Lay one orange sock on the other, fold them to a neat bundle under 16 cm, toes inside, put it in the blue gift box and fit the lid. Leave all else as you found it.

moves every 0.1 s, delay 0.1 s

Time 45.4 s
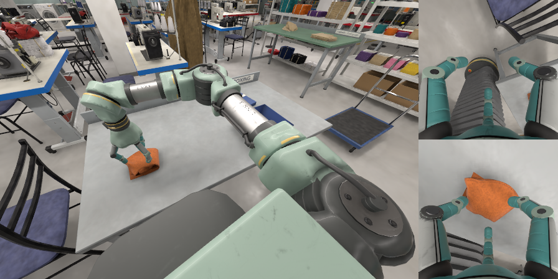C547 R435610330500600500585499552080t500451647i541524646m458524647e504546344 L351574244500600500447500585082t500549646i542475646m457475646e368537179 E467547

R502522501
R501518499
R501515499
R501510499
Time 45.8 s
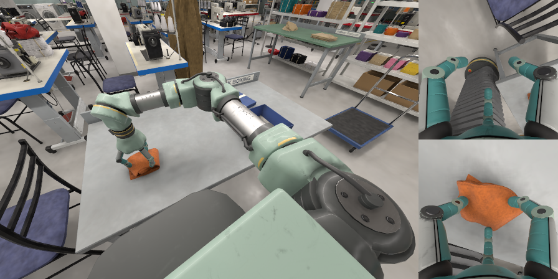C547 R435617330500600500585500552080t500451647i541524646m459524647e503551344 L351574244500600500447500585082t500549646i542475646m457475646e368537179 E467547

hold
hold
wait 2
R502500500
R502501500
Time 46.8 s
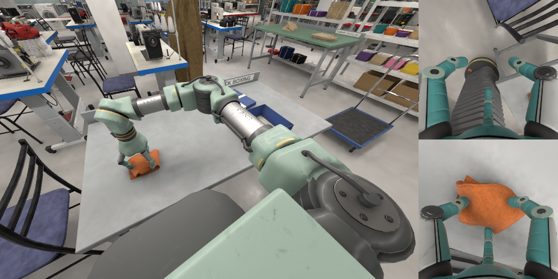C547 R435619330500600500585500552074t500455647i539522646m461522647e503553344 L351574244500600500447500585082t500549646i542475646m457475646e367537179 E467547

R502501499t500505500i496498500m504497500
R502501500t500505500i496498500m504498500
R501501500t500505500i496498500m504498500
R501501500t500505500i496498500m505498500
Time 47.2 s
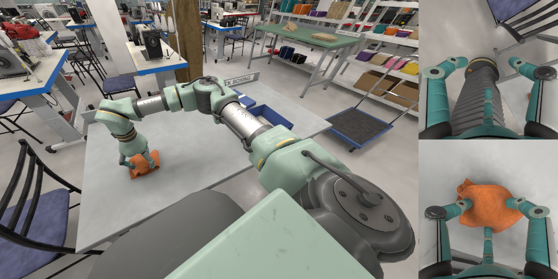C547 R435620330500600500585500552065t500460647i536521646m465520647e503553344 L351574244500600500447500585082t500549646i542475646m457475646e367537179 E467547

Rt500505500i496498500m505498500
R501501500t500505500i496498500m505497500
R502501500t500505500i496498500m504497500
Rt500505500i496498500m504497500
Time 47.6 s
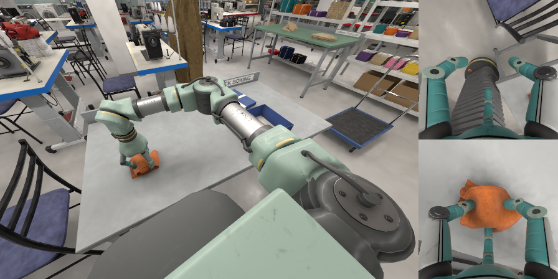C547 R434620330500600500585500552058t500464647i533520646m468518647e503553344 L351574244500600500447500585082t500549646i542475646m457475646e367537179 E467547

R502501499t500506500i496497500m505497500
Rt500506500
R501502499t500506499i496497500m505497499
Rt500506499m505497499
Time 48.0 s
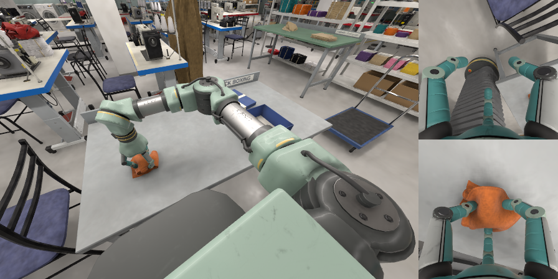C547 R434621330500600501585500552049t500470647i531518647m472516647e503553344 L351574244500600500447500585082t500549646i542475646m457475646e367537179 E467547

Rt500506500i496497500m505497500
Ri496497500
Rt500506500i495497500m505497500
R502502500t500501499m506497499
Ri495497500m506496499
Ri495497499m506496499
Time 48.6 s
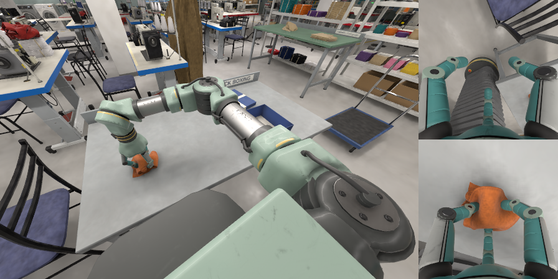C547 R434621330500600501585500552044t500472647i529517647m476513647e503553344 L351574244500600500447500585082t500549646i542475646m457475646e367537179 E467547

Ri499499499
Rt500503499i495497498m505497498
Rt500510497i487493496m512494495
Rt500515494i480489492m518490491
Rt500516494i480489492m519489491
Ri483491493
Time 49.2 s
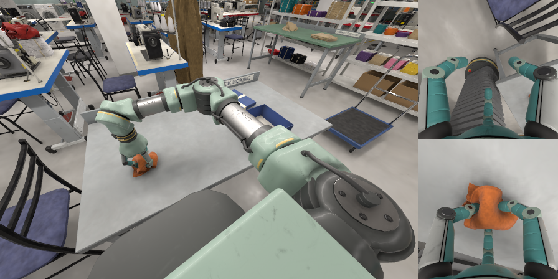C547 R434621330500600501585500552030t500478644i523513645m482510644e503554344 L351574244500600500447500585082t500549646i542475646m457475646e367537179 E467547

Rm515492493
Rt500510496i484492494
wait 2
Rt500511496i484491493
R504494500m515492493
R507481501
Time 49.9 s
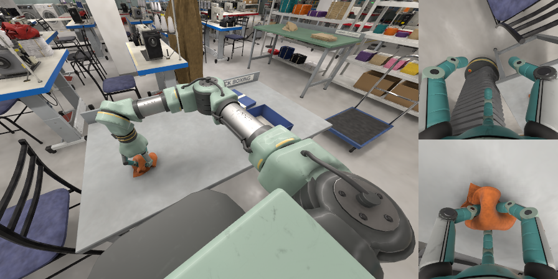C547 R435620330500600501585500552026t500480644i522512645m483509644e503553344 L351574244500600500447500585082t500549646i542475646m457475646e367537179 E467547

R510466503499501500500
R513453504t500511496i483492493m515492493
R516446505
R520444507t500511495
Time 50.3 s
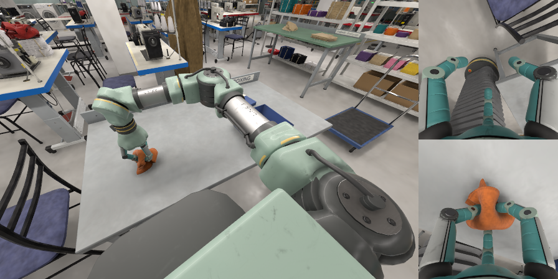C547 R438607331500600500586500552025t500481645i521511645m484508645e508544345 L351574244500600500447500585082t500549646i542475646m457475646e368537179 E467547

R526446509t500512495i483491492m516491492
R533450512
R542458515500501500500
R550466518
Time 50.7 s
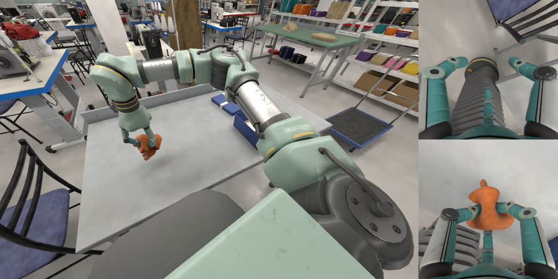C547 R448591335500600500586500552024t500482645i521512645m484508645e518533348 L351574244500600500447500585082t500549646i542475646m457475646e368537179 E467547

R556476521
R561485523499501500500e557495509
R563492524e561502508
R565495524
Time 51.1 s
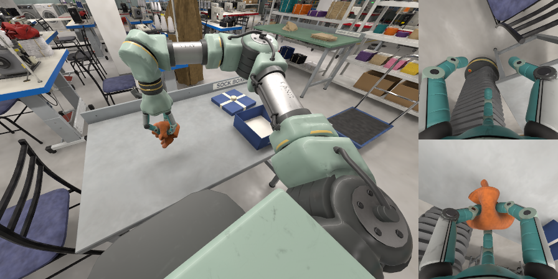C547 R467584343500600499586501550024t500482645i521512645m484508645e538530351 L351574244500600500447500585082t500549646i542475646m457475646e367537179 E467547

R565496525500501500500
R565497525
R565498524500501499500
R565498524500501499500
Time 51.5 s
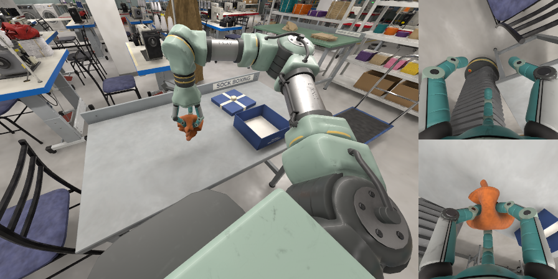C547 R489584352499600499587501550024t500482645i521512645m484508645e560531350 L351574244500600500447500585082t500549646i542475646m457475646e367538179 E467547

R565498524
R565497525500501500500
R565497524500502500500
R564497524
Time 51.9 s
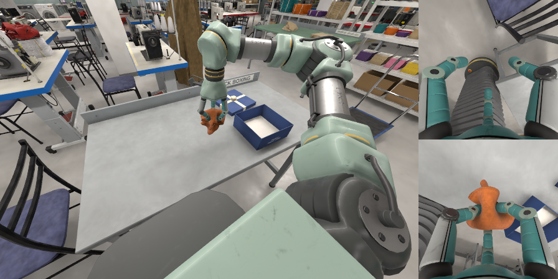C547 R511583360499600499587501548024t500482645i521511645m484508645e580532345 L350574244500600500447500585082t500549646i542475646m457475646e367538179 E467547

R564497524
R564497525501501499500i482491492m517491492
R565497524
R565497524500501499500m517491491
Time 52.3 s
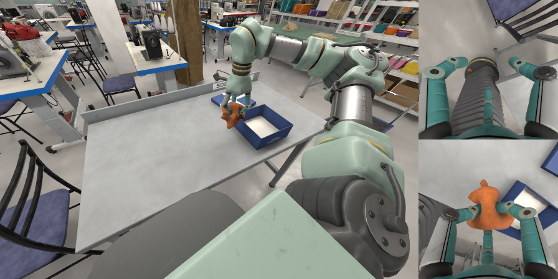C547 R532583369499600499588501547024t500482645i521511646m484508645e595535337 L350574244500600500447500585082t500549646i542475646m457475646e367538179 E467547

R564497524500501499500t500512495
R564497524i482490491
R558498522500501500500
R548498517500501500500i481490491
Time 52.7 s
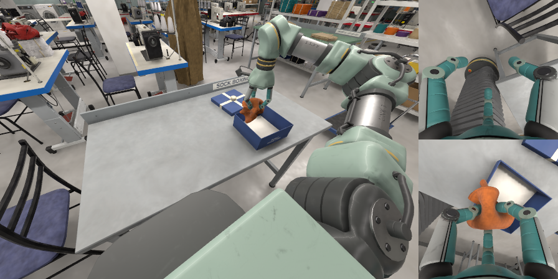C547 R554582377499600499589501546024t500482645i522511646m485508645e604538330 L350574244500600500447500585082t500549646i542475646m457475646e367538179 E467547

R532498511
R517498506
hold
hold
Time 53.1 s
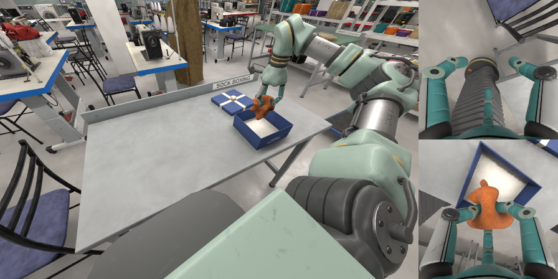C547 R562582380499600499589501546024t500482645i521511646m485508645e607539329 L350574244500600500447500585082t500549646i542475646m457475646e367538179 E467547

hold
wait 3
R499498498
hold
hold
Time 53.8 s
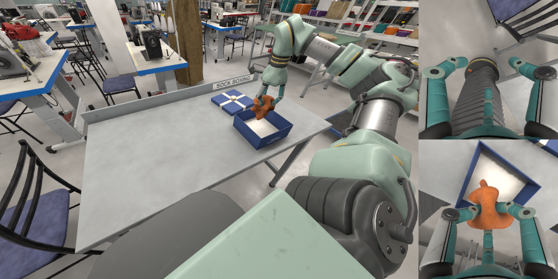C547 R562582380500600499589501546024t500482645i521511646m485508645e607539329 L350574244500600500447500585082t500549646i542475646m457475646e367538179 E467547

hold
hold
R501510499
R501522499
R502534500
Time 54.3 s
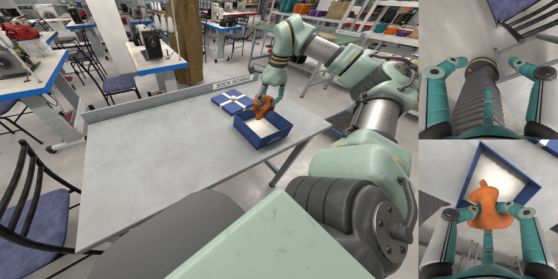C547 R562585380500600499589501546024t500482645i521511646m485508645e607541329 L350574244500600500447500585082t500549646i542475646m457475646e367538179 E467547

R503538500
R506541502
R508541502
R509541503
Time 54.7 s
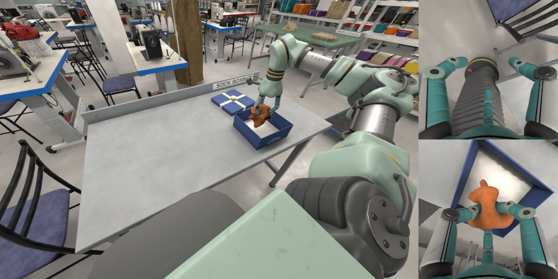C547 R563597381500600499589501546024t500482645i521511646m485508645e609545328 L350574244500600500447500585082t500549646i542475646m457475646e367538179 E467547

R509540503
R508537503
R507533502
R505527501
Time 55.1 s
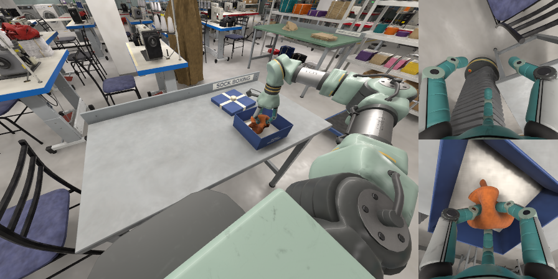C547 R566611382500600499589501546024t500482645i521511646m485508645e609548327 L350574244500600500447500585082t500549646i542475646m457475646e367538179 E467547

R504521500501500500500
R502512500
hold
R500501499
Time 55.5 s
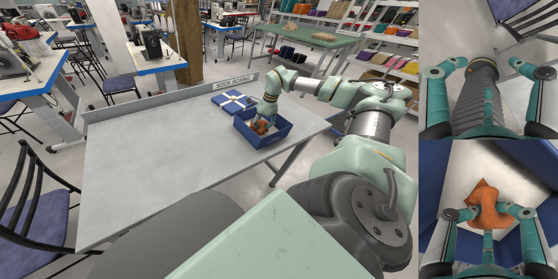C547 R567618383500600499589500546024t500482645i521511646m485508645e609550327 L350574244500600500447500585082t500549646i542475646m457475646e367538179 E467547

hold
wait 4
R501499499t500509496i484492493m514493493
R501498499t500492501i500501499m497502500
Rt500470502i520513501m475515502
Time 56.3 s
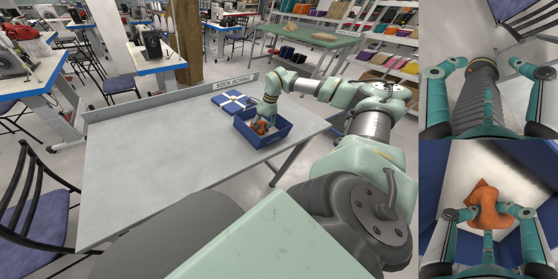C547 R567618383500600500589500546027t500480646i522512646m483509646e609550327 L350574244500600500447500585082t500549646i542475646m457475646e367538179 E467547

R500497500t500463501i528517501m467520501
R500497500t500466499i527517499m468520499
R500496500t500482498i516510498m482511498
R500496499t500496499i505503499m494503499
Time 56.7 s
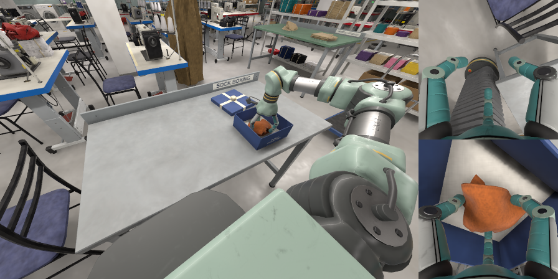C547 R567618383500600499589500546104t500439646i552530646m449530646e609550327 L350574244500600500447500585082t500549646i542475646m457475646e367538179 E467547

R500495499t500502500
R500491499i499499501
R500484499
R500469499i499500500m501500500
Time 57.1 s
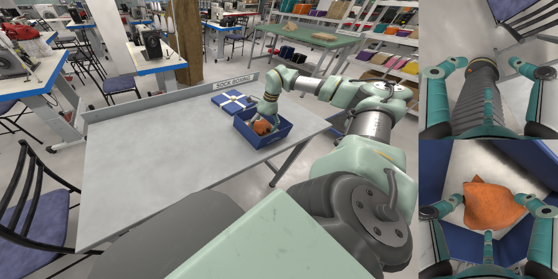C547 R567615383500600499589500546102t500442646i551529647m449529646e609549327 L350574244500600500447500585082t500549646i542475646m457475646e367538179 E467547

R500455499m502499500
R498445501t500505500i493496500m507496500
R494444504t500503500i497498500m503498500e490479507
R481455516t500504500i497498500m503498500e477476518
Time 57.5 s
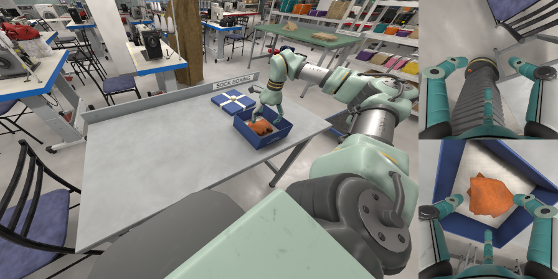C547 R566599383499600500589501546093t500445646i547527647m453527646e609546327 L350574244500600500447500585082t500549646i542475646m457475646e367538179 E467547

R467471528i496497500m504497500
R456487538t500502500m505497500
R451497542t500506500i496498500m505497500
R450502543t500510500i495498500m505498500
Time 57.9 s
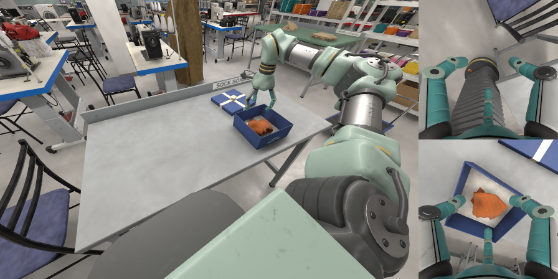C547 R551592397500600499589500546083t500450646i543524647m458524646e594537338 L350574244500600500447500585082t500549646i542475646m457475646e367537179 E467547

R450503543i492496500m505498500
R451503542i496497500m504498500
R452502541t500504500i496497500m504497500
R459502535t500504500i496497500m504497500
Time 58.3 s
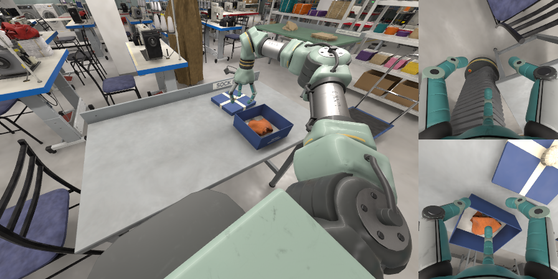C547 R536593410500600499589501546071t500457646i538521647m462522646e571536348 L350574244500600500447500585082t500549646i542475646m457475646e367537179 E467547

R469501527t500504500i496498500m504498500
R483501515t500504500i496498500m504498500
R493499506i496498499m504498500
Rt500508499i490494498m510494498
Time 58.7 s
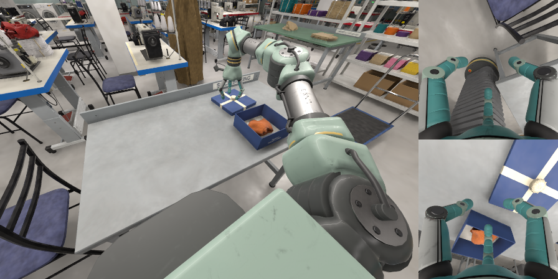C547 R528594417500600499589500546059t500462646i532518646m468519646e556537352 L351574244500600500447500585082t500549646i542475646m457475646e367537179 E467547

Rt500502500i497498500m503498500
Rt500500501i502501501m499501501
Ri504503501m496502501
B501496501
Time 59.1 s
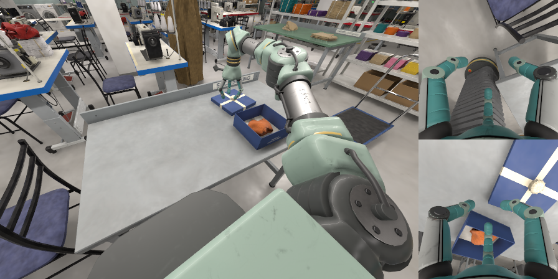C547 R528594417500600499589500546057t500463647i531518647m469518647e556537352 L351574244500600500447500585082t500549646i542475646m457475646e367537179 E467547

B502486504
B504472509
B506458513
B509447515
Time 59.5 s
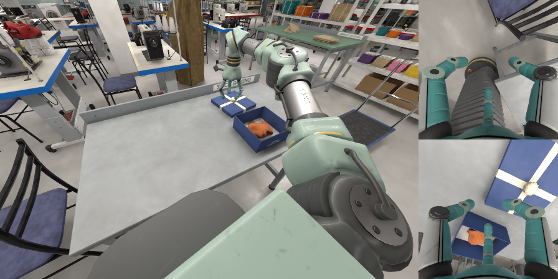C547 R529593418500600500589500546058t500463647i532519647m468518647e557537354 L351574245500600500447500585082t500549646i542475646m457475646e369537181 E467547

B510441517
B510441517
B508446516
B507455514
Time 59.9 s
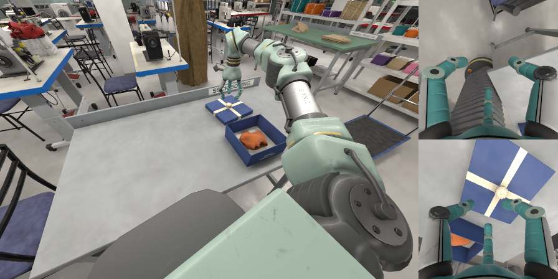C547 R528595417500600499589501546058t500463647i532519647m468518647e553537349 L350573243500600499447500585082t500549646i542475646m457475646e364537177 E467547

B505466511
B503481506
hold
hold
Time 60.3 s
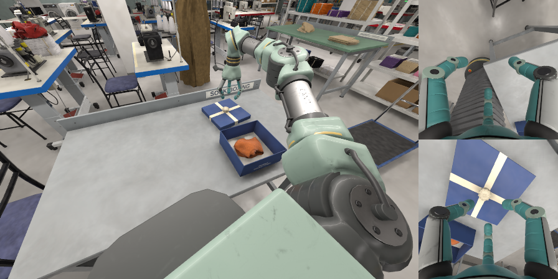C547 R527594416500600499589501546058t500463647i532519647m468518647e554537351 L350573243500600499447500585082t500549646i542475646m457475646e366537177 E467547

R498497496
hold
hold
hold
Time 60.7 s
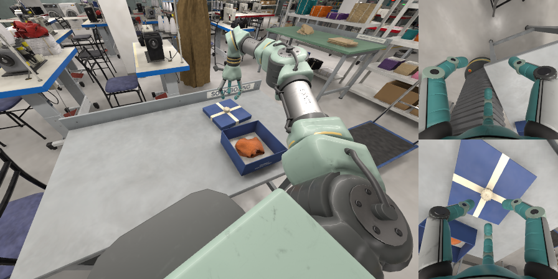C547 R528594417500600500589500546058t500463647i532519647m468518647e556537352 L351574244500600500447500585082t500549646i542475646m457475646e367537179 E467547

hold
hold
hold
R499507498
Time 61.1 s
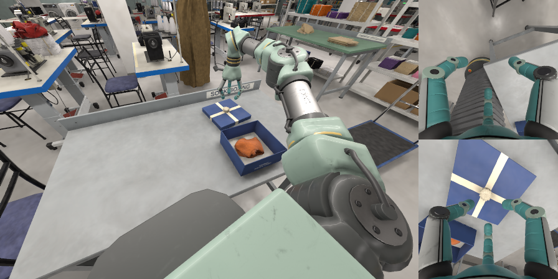C547 R528594417500600499589500546058t500463647i532519647m468518647e556537352 L351574244500600500447500585082t500549646i542475646m457475646e367537179 E467547

R499518497
R498529497
R497533497501500500500
R497530497
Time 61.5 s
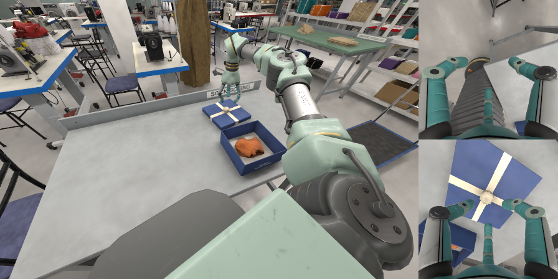C547 R527602417500600500589500546058t500463647i532519647m468518647e557541352 L350574244500600500447500585082t500549646i542475646m457475646e367537179 E467547

R497524497
R498514497
hold
hold
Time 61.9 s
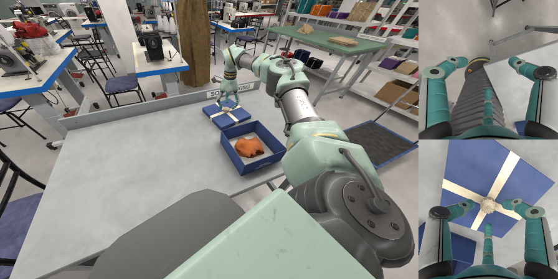C547 R526609416500600500589500546058t500463647i532519647m468518647e558545352 L351574244500600500447500585082t500549646i542475646m457475646e367537179 E467547

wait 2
R501499499
R501503499
R501509499
R501515498
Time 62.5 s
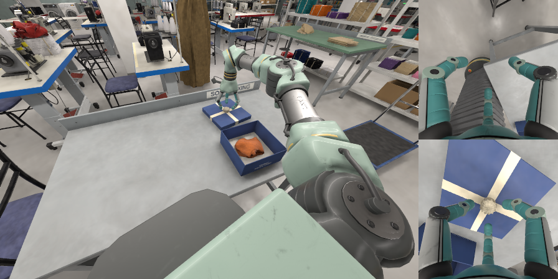C547 R526611416500600500589500546058t500463647i532519647m468518647e558546353 L350574244500600500447500585082t500549646i542475646m457475646e367537179 E467547

R501517498
R501513499
R501508499
hold
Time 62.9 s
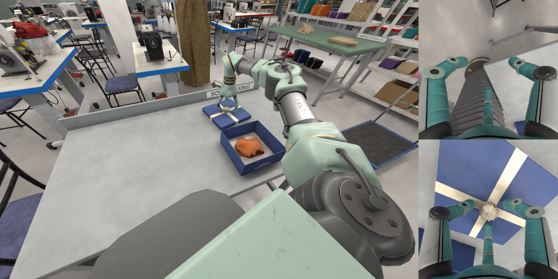C547 R526615416500600500589500546058t500463647i532519647m468518647e558548353 L350574244500600500447500585082t500549646i542475646m457475646e367537179 E467547

hold
Rt500506500i496497500m504498500
hold
Rt500506500i496497500m504498500
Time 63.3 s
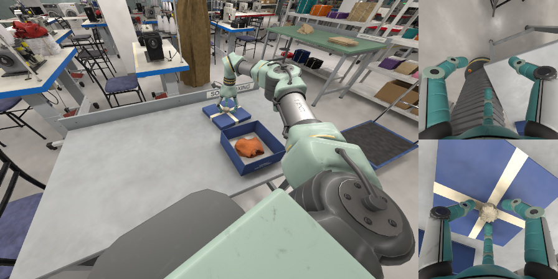C547 R526615416500600500589500546049t500469647i529516647m471517647e558549353 L351574244500600500447500585082t500549646i542475646m457475646e367537179 E467547

Rt500506500i496498500m504498500
Rt500506500i496498500m504498500
Rt500506500i496498500m504498500
Rt500506500i496498500m504497500
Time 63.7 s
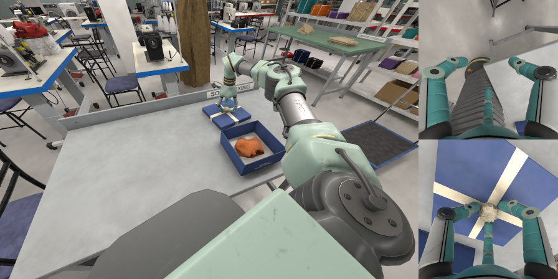C547 R526615416500600500589500546039t500475647i525514647m475515647e558549353 L350574244500600500447500585082t500549646i542475646m457475646e367537179 E467547

Rt500506500i496498500m504497500
Rt500506499i496498500m504497500
Ri496497500m504498500
Rt500502500i499499500m501500500
Rt500511495i487492494m513493494
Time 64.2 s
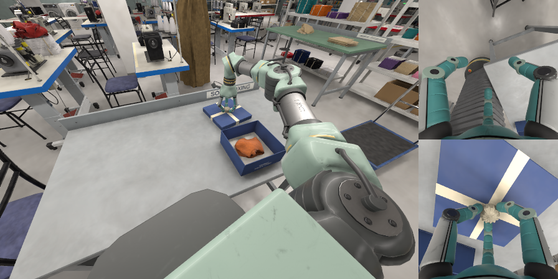C547 R526615416500600500589500546031t500480647i522513647m479512647e558549353 L350574244500600500447500585082t500549646i542475646m457475646e367537179 E467547

Rt500521489i475486485m524486485
Rt500527484i468481477m532481477
Rt500525485i469482478m531482478
Ri469483479m531482479
Rt500524486
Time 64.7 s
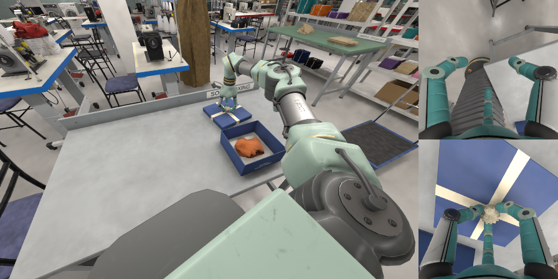C547 R526615416500600500589500546026t500483646i520511646m480511646e558549353 L351574244500600500447500585082t500549646i542475646m457475646e367537179 E467547

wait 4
R501498498
hold
hold
hold
R502484497
R502470495i469484480
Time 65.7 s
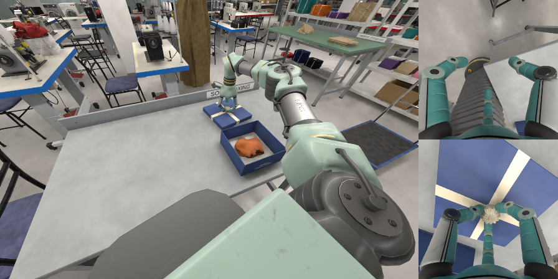C547 R526615416500600500589500546026t500483646i520511646m480511646e558548353 L350574244500600500447500585082t500549646i542475646m457475646e367537179 E467547

R503454491
R503448487
R506446478500501500500
R509451467500502500500
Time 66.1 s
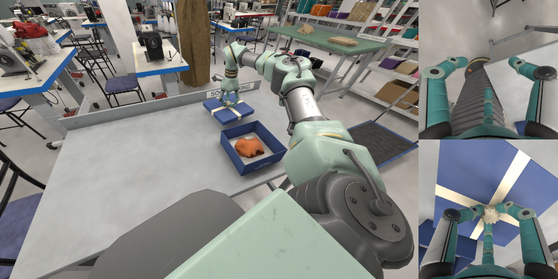C547 R527601413500600501589500546026t500483646i520511646m480511646e564539351 L351574244500600500447500585082t500549646i542475646m457475646e367537179 E467547

R514465453499503500500
R518478443499504500500
R520490436499505500500
R521496433499505500500
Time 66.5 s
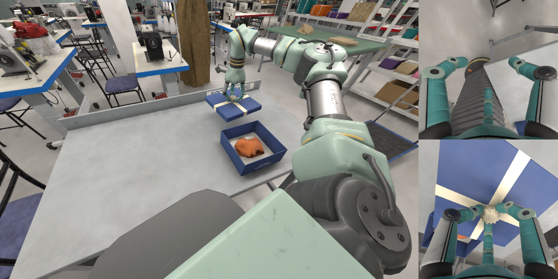C547 R532589398500600501591500542026t500483646i520511646m480511646e582534344 L350574244500600500447500585082t500549646i542475646m457475646e367537179 E467547

R520499432499505500500
R520500432499505500500i468485480
R520500432499505500500
R520500433499505500500
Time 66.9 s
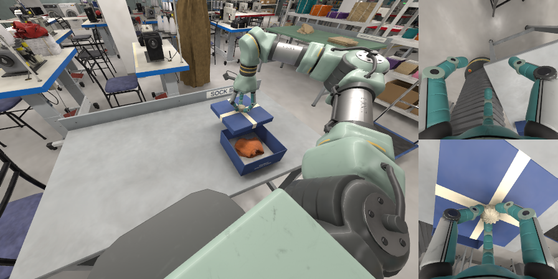C547 R538589375500600501593500537026t500483646i520512646m480511646e599538335 L350574244500600500447500585082t500549646i542475646m457475646e367537179 E467547

R519502437499505500500
R517505443
R514507454
R511508465
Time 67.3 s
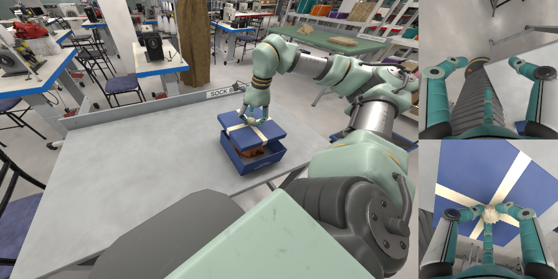C547 R544590355500600501595500533026t500483646i519512646m479511646e609543327 L350574244500600500447500585082t500549646i542475646m457475646e367537179 E467547

R507505479
R503502489
hold
Rt500523487m532483478
